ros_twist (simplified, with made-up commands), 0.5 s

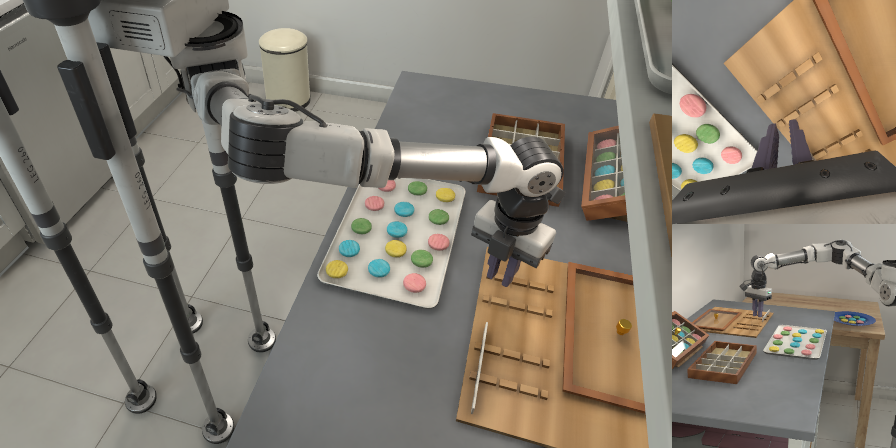R 802 -140 69, 0 0 -100, 92 -38 0, 16. Base. Camera 738 -783 758, -24 68 -69, 95 31 -2

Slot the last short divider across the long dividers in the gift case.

twist: {linear: {x: -0.008, y: -0.215, z: -0.006}, angular: {x: 0.00, y: -0.01, z: 0.58}}
gripper: {position: 0.016}
cmd_vel: {linear: {x: 0.000, y: 0.000}, angular: {z: 0.000}}
